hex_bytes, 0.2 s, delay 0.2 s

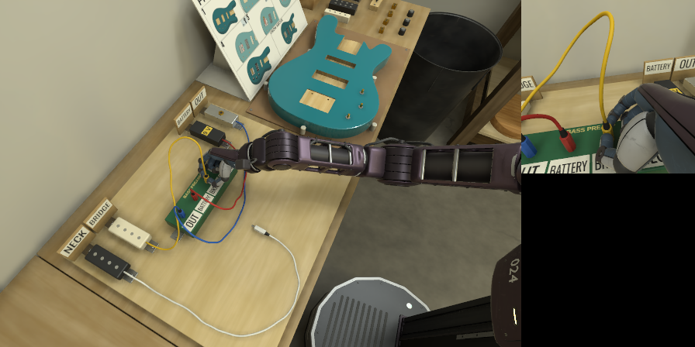R -120 609 343, -57 70 -43, -60 0 80, 1, tips 13 30 90, 16 49 93, 5 38 53, -9 36 47, -18 35 43. Base. Camera 656, 1 86 51, 100 -1 0

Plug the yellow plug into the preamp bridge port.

7F67FD80E800800800FFF800800800800800800800800800800800800800800800800800800
